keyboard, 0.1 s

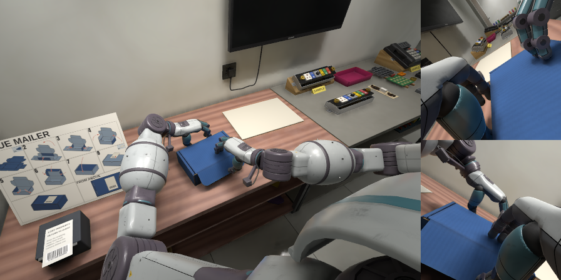R 36 621 532, -32 89 32, -49 -45 75, 70, tips 22 13 153, 30 102 154, 6 105 154. L -71 649 669, 27 93 23, -77 36 -54, 60, tips 21 -18 153, 30 -98 155, 6 -98 155. Base. Camera 697, -3 69 72, 100 4 0

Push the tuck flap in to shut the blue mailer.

R> z6 L> x1
